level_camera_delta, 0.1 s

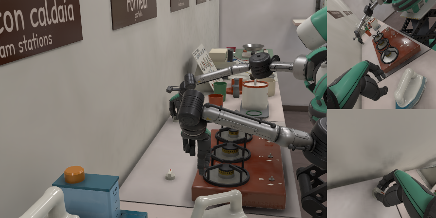R 44 617 1874, 0 100 0, -50 0 87, 8, tips 15 35 124, 24 58 125, 6 59 125, -10 40 65, -22 39 59. L 88 451 941, -1 100 1, -20 1 -98, 23, tips 15 -28 125, 24 -66 126, 6 -65 125, -10 -40 66, -22 -39 60. Base. Camera 644, -1 29 96, 100 3 0

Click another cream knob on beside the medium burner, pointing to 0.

R500500500500500500492t502517493i498493497m500494496r500500497l501500498 L500500500t500500500i500500500m500500500r500500499l500500500
